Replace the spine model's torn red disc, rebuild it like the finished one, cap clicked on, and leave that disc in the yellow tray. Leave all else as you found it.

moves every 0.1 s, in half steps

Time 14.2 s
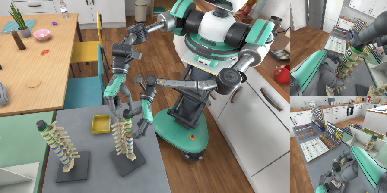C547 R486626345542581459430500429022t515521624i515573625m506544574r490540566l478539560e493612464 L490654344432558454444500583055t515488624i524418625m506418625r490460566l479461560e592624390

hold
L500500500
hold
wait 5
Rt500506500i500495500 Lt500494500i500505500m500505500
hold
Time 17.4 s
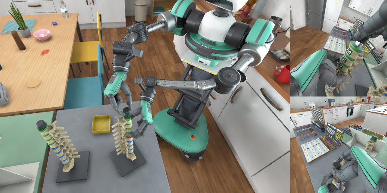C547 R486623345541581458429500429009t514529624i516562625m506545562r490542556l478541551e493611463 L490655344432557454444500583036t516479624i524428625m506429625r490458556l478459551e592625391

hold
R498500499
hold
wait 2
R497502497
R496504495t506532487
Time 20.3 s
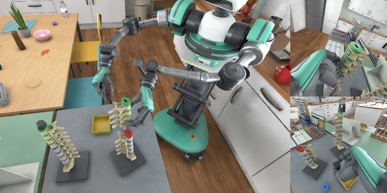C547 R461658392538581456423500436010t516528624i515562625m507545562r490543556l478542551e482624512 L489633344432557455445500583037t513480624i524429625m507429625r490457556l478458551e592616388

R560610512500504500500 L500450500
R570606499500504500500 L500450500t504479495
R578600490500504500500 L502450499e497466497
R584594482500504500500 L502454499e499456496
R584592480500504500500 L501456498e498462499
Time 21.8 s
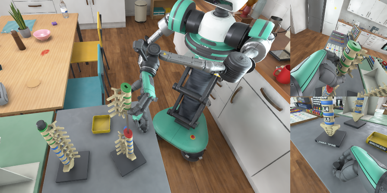C547 R506719385535581453419501442010t515528624i515562625m507545562r490543556l478542551e501658504 L489616344432557455445500583037t516480624i523428626m506429625r490457556l478458551e591604387

hold
Ri503482494
hold
R500500500t500510498i501491498
R500498500t500499500i500499500
R500496500i500501500 L504498499
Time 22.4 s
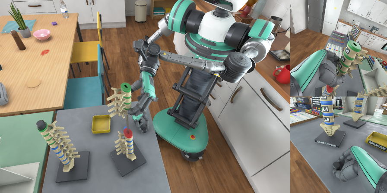C547 R506718385534581452418501442012t515527624i515563626m507545562r490543556l478542551e501658504 L489616344432557455445500583037t516480624i523428626m506429625r490457556l478458551e591604387

Rt500499500i500501500 L509498495
Rt500499500i500502500 L521498488
Rt500498500i500502500 L534496480499498498500
R500492500t500492500i500509500m500499504r500498504l500499503 L546496472
R499478502t500491500i500511500r500499503 L555494468498500499500t500479495
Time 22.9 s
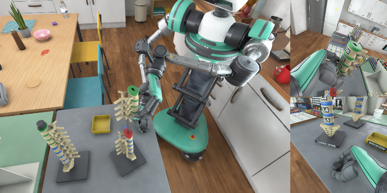C547 R506717385534581452418501442020t515521624i515570626m507544564r490542558l478541552e501657504 L497616339433558454444501583037t516480624i523428626m506429625r490457556l478458551e596604383

R494454502i500509500m500498508r500498507l501498506 L562496464497500497500
R491426496500502500500m500499507r500500504l501499503 L562494464
R485400483498504501500m500500506r500500504l501498503 L561494466499500498500e560502468
R476386467498508499500i500501500m500501504r500500502l501499503 L561494466498500499500e558498471
R471382456498510499500r500500502 L559494467e557500475
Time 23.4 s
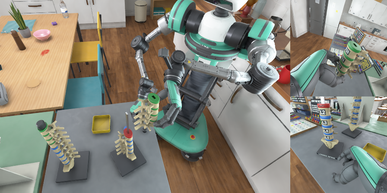C547 R502696381533580450416500446028t515516624i515577626m507543574r490541564l479539558e496652504 L512615330434558453444504583037t514480624i523428626m506429626r490457556l478458551e611606374

R467382449498512499500 L553496468499500498500e548500480
R466382445496512499500r500499501l500500501 L540496474499500498500
R465384443495512497500r500499501e486468442 L527498484
R465384441495512497500r500499501 L514496492
R462386440498512499500 Lt503479496
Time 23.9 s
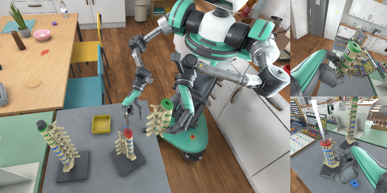C547 R493667367528578444411500455029t515516624i515577626m507544574r490540566l479539559e492644491 L520614325434558452444505583037t514480624i523428626m506429626r490457556l478458551e620606371

R462400438498512499500
R459418435496512499500
R465446441496510499500
R473472456
R484492473498504501500
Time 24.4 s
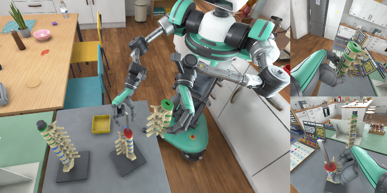C547 R484652353525577441408500461029t515516624i515577626m507544574r490540566l479539559e494637475 L520614325434558452444504583037t515480625i523428626m506429626r490457556l478458551e620606371

R491498490
hold
L502498501
hold
hold
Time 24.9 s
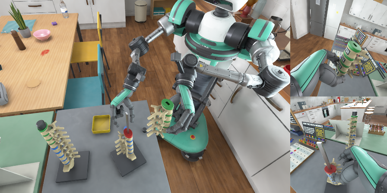C547 R483652352524576440407500462029t515516624i515577626m507544574r490540566l479539559e495637473 L520614325434558452444505583037t515480625i523428626m506429626r490457556l478458551e620606371

hold
R502498501
R503498503
hold
R501498502
Re496492501
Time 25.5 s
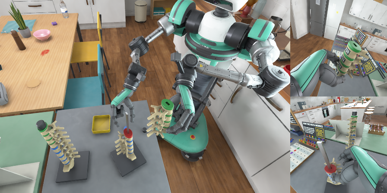C547 R483652352524576440407500462029t515516624i515577626m507544574r490540566l479539559e495637474 L520614325434558452444505583037t515480625i523428626m506429626r490457556l478458551e620606371

hold
R502500499
R504510493
R508520483
R513532473
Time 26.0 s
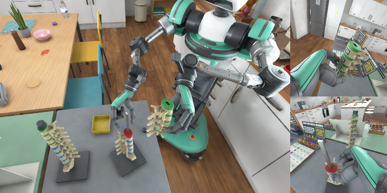C547 R484653351524576440407500462029t515516624i515577626m507544574r490540566l479539559e495636473 L520614325434558452444505583037t515480625i523428626m506429626r490457556l478458551e620606371

R516538468
R513536473
R508524483
R502512493
hold
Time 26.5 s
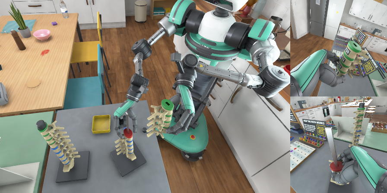C547 R487661345524576440407500462029t515516624i515577626m507544574r490540566l479539559e499638468 L520614325434558452444504583037t515480625i523428626m506429626r490457556l478458551e620606371

hold
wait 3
Rt500505500i500494500
hold
Rt500505500i500494500
Rt500504500i500494500
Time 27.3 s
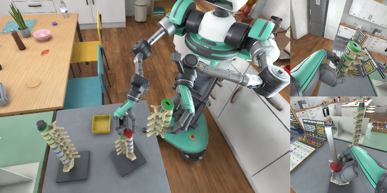C547 R487661345524576440407500462022t515521624i515571626m507544574r490540566l479539559e499638468 L520614325434558452444505583037t515480625i523428626m506429626r490457556l478458551e620606371

Rt500503500i500494500
Rt500504500i500494500
Rt500502500i500496499
Rt500508498i501492497m500500498r500500498l500501499
Rt501513497i502488496m500500497r500500497l501500497
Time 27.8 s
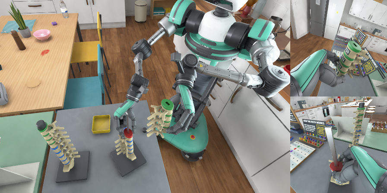C547 R486661345524576440407500462018t515522625i515567626m507544574r490540566l479539559e499638468 L520614325434558452444505583037t515480625i523428626m506429626r490457556l478458551e620606371

Ri502488497m500500497l501500497
Rt501513497i502488497m500500497r500500497l501500497
Rm500500497r500500497
Rm500500497l500500498
Ri501487497m500500497r500500497l500500498
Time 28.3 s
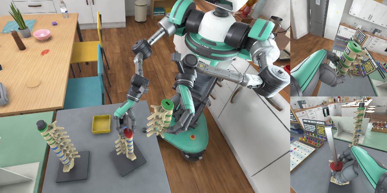C547 R486661345524576440407500462017t515523624i516567625m507544569r490540561l479539555e499638468 L520614325434558452444505583037t515480625i523428626m506429626r490457556l478458551e620606371

hold
R500496500m500500497r500501497l500501498
R500486500
R500470500m500500497l500501498
R501446502m500501498r499501499l500501499
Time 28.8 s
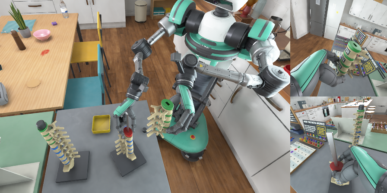C547 R486657345524576440407500462017t515523624i515567626m507544564r490541557l479540552e499637468 L520614325434558452444505583037t515480625i523428626m506429626r490457556l478458551e620606371

R501426502
R501414502e487462489
R501412502m500501499r500501499l500501499 L501498502
R501412502
R500412500
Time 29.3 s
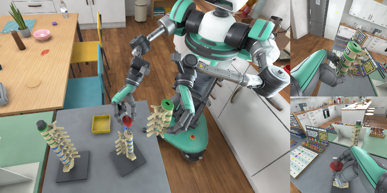C547 R486639345524576440407500462018t515523624i515567626m507545563r490542556l478542551e497629465 L520614325434558452444504583037t515480625i523428626m506429626r490457556l478458551e620606371

R500412500
R501414502
R496422507502500499500
R487436518
R467462538504504501500e479478521
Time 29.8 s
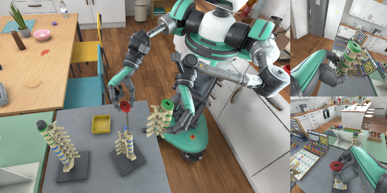C547 R485618347524577441407500463018t515523624i515567626m507546563r490542556l478542551e496620461 L520614325434558452444504583037t515480625i523428626m506429626r490457556l478458551e620606371

R450492560507506502500
R434522575511506503500
R428544583513506502500
R429566580513508502500
R435580572514508504500
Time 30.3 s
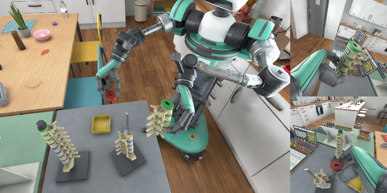C547 R468627366519583447405501469018t515523624i515567626m507546563r490542556l478542551e488623475 L520614325434558452444505583037t515480625i523428626m506429626r490457556l478458551e620606371

R443594562514508504500e483530563
R449600554514508504500e489528555
R456608550513508502500e493530550
R459612545513508502500e499530542
R461616540513508502500e504530534
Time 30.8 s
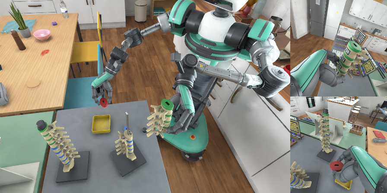C547 R457651378513588455403502475018t515523624i515567626m507546563r490542556l478542551e486631489 L520614325434558452444504583037t515480625i523428626m506429626r490457556l478458551e620606371

R464616535512508505500e507528525
R469620532512508505500e509530516
R473620529513508502500e511530509
R472622527513510502500e515530500
R472618527511510503500e515528496
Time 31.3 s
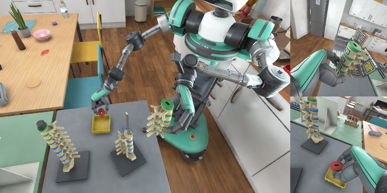C547 R448685387507593465402501483018t515523624i515567626m507546563r490542556l478542551e488638492 L520614325434558452444505583037t515480625i523428626m506429626r490457556l478458551e620606371

R476608526512508505500
R477594523509506504500
R485568515507504502500
R491542511
R497518505502502501500
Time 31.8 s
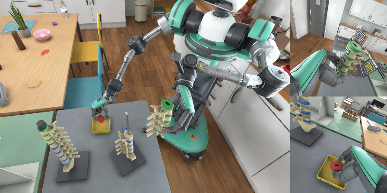C547 R443703392505596471401501486018t515523624i515567626m507546563r490542556l478542551e492643490 L520614325434558452444505583037t515480625i523428626m506429626r490457556l478458551e620606371

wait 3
R500498500
hold
R500498500
hold
R500498500
R500498500
hold
hold
R498508501
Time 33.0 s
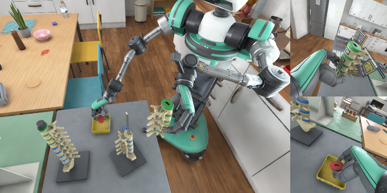C547 R443703392504596471401500487018t515523624i515567626m507546563r490542556l478542551e492644490 L520614325434558452444505583037t515480625i523428626m506429626r490457556l478458551e620606371

R495522504t500513497r500501500
R491540505
R491552505498500501500
R492554502
R497548503
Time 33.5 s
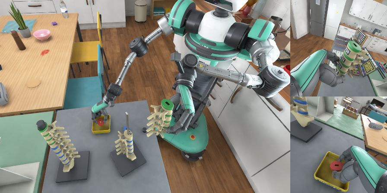C547 R441713393504596471401500487018t515523624i515567626m507546563r490543556l478542551e494646487 L520614325434558452444505583037t515480625i523428626m506429626r490457556l478458551e620606371

R500536500 Lt502479495m501509496
R501524502
R500512500
hold
hold
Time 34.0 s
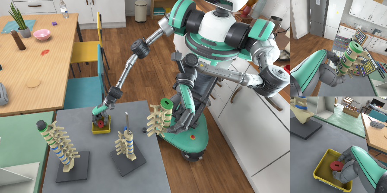C547 R441717392504595470401500487018t515523624i515567626m507546563r490543556l478542551e496648485 L521614326434558452444505583037t515480625i524428626m507429625r490457556l478458551e620606371

hold
R501508502t500506499i501494498
R501506502t500501500i500501500
Rt500499500
Rt500498500i500501500
Rt500497500i500502500
R502504501t500497500i500503500
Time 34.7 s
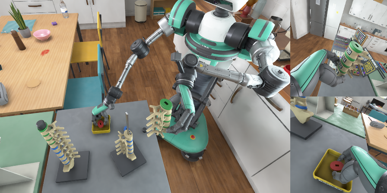C547 R441717392504595471401500487021t515521624i515569625m507546563r490543556l478542551e496648486 L520614326434558452444505583037t515480625i524428626m507429625r490457556l478458551e620606371

R502494501t500492500i500510500m500499504r500499504l500499503
R502478501t500491500i500511500m500499506e490488509
R500452500t500494501i500508500m500500506r500498507l501498506e482480516
R502430501t500501501i500501500m499500506r500500504l500499503
R515434508496498499500t500504500i500498500m499499505r500500503l500500503
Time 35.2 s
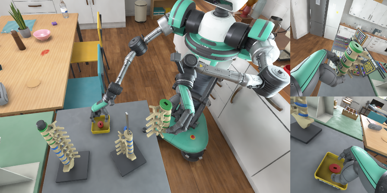C547 R442708393504595471401500487032t515515625i515579625m506545571r490541563l478540556e493645489 L520614325434558452444505583037t515480625i524428626m507429625r490457556l478458551e620606371

R529450515491496498500m500499504r500500502l500500502
R557480525482492495500
R583500528473488493500i500499500r500500502
R603516525467486493500m500500501r500499501l501500501 Lt503479495m499509498
R612522514464486491500r500499501
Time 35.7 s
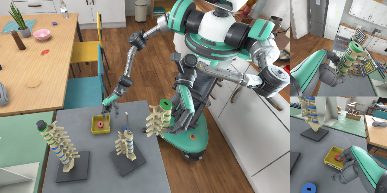C547 R460705397510587453402500479028t515517624i515577625m506544574r490541565l479540558e492647507 L520614326434558452444505583037t515480625i524428626m506429625r490457556l478458551e620606371

R603528498468486490500r500499501e519524546
R585526484473488493500l500499501e523526523
R559522479480490495500e521524507
R537514485486494496500
R517506493493498498500
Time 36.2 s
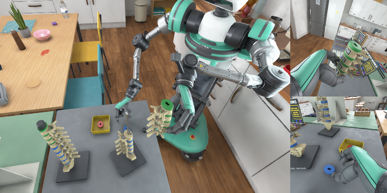C547 R477710394519577438404500471028t515517624i515577625m506544574r490540566l479539560e497653513 L520614325434558452444504583037t515480625i523428626m506429625r490457556l478458551e620606371

hold
R501500502
hold
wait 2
R502506493t500499500
R504512486
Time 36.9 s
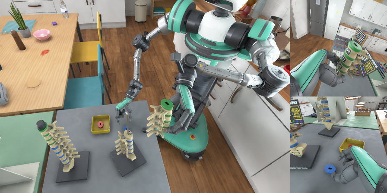C547 R477711393519576438404500471028t515517624i515577625m506544574r490540566l479539560e497653513 L520614325434558452444505583037t515480625i523428626m506429625r490457556l478458551e620606371

R509524474
R512532468500502500500
R510534470
R509528479
R505520488
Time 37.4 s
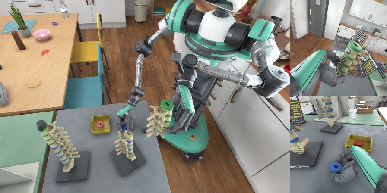C547 R480718386519576438404500472028t515517624i515577625m506544574r490540566l479539560e502658505 L520614325434558452444504583037t515480625i523428626m506429625r490457556l478458551e620606371

R502516493
hold
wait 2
Rt499503500i500498500
Rt499505500i500496500
R502506501
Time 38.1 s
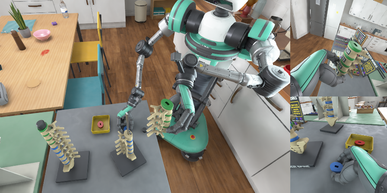C547 R479719386518576438404500472027t516518624i516575625m506544574r490540566l479539560e503659504 L520614326434558452444505583037t515480625i523428626m506429625r490457556l478458551e620606371

Rt499504500i500496500
Rt498504500i499496500
Ri499496500
Rt498504500i499495500
Rt499504500i500494500
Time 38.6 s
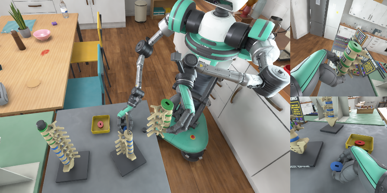C547 R480719386518576438404500472021t516522624i515572626m506544574r490540566l479539560e503659504 L520614325434558452444505583037t515480625i523428626m506429625r490457556l478458551e620606371

Rt499504500i500494500
Rt499504500i500493500
R502508501t499503500i500495499
Rt500507498i501490497m500500498r500500498l500501498
Rt500512497i501486496m500500497r500500497l501500497
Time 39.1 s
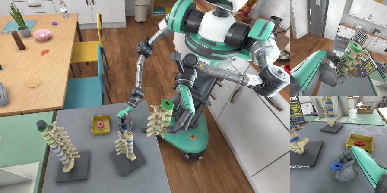C547 R480719386518576438404500472017t517524624i516569626m506544573r490540565l478539558e503659504 L520614326434558452444505583037t515480625i523428626m506429625r490457556l478458551e620606371

Rt499513497m500500497r500500497l501501497
Rm500500497r500500497l501501497
Rm500500497r500500497
Rm500500497r500500497l500500498 Lt501479495
Rm500500497r500500497l500500498
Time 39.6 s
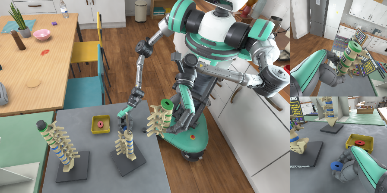C547 R480719386518576438404500472016t516525624i515568625m506544568r490540560l479540554e503659504 L520614326434558452444505583037t515480625i523428626m506429625r490457556l478458551e620606371

hold
Rm500500497r500501497l500501498
R501500502
R501488502m500500497l500501498
R501462498t500513497m500501498r499501499e483484507
